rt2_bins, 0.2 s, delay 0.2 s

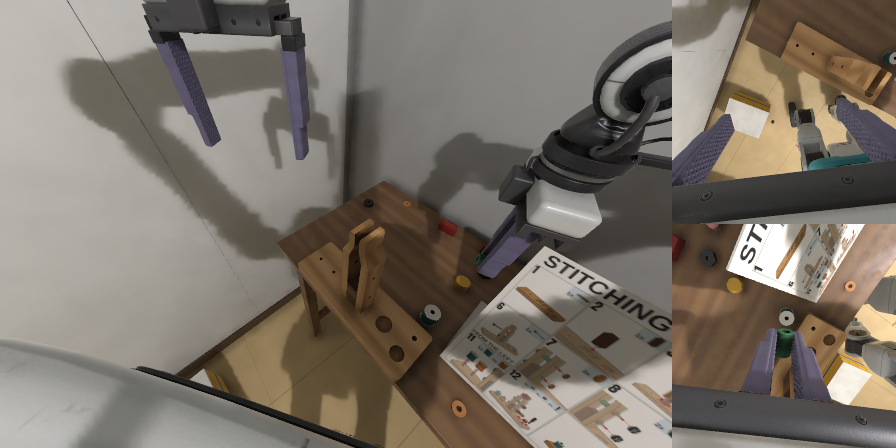R 409 -162 251, 1 0 -100, -97 24 -1, 18. L 408 209 406, 0 0 -100, 0 -100 0, 128. Base. Head 15 47. Camera 147 21 560, 66 18 -73, 26 -97 0

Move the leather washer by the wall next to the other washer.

0 128 128 128 128 128 128 255 128 128 128 128 128 128 0 132 127 105 128 128
